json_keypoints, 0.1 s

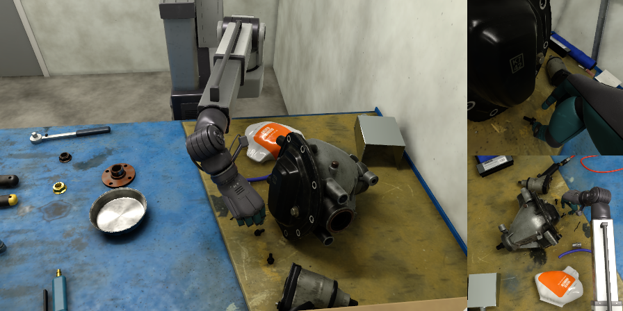R 5 -792 982, 21 12 -97, 52 -85 0, 12, tips 15 26 122, 15 68 123, 6 37 87, -9 31 79, -18 32 70. Camera -97 -1334 1703, 6 73 -69, 100 -8 0
{"arm": {"points": [-19.8, -807.1, 1098.8, -3.4, -778.7, 982.3, 13.0, -805.7, 982.3], "thumb": [15.3, 26.1, 121.8], "index": [15.4, 68.5, 122.7], "middle": [6.2, 36.8, 86.6], "ring": [-8.8, 31.3, 78.7], "little": [-18.2, 32.4, 70.3]}}

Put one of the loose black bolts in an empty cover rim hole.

{"arm": {"points": [-16.0, -818.7, 1069.2, 1.9, -788.8, 953.3, 18.5, -815.5, 953.2], "thumb": [15.4, 25.9, 121.8], "index": [15.1, 68.5, 122.7], "ring": [-8.8, 31.1, 78.2], "little": [-18.1, 32.0, 71.2]}}
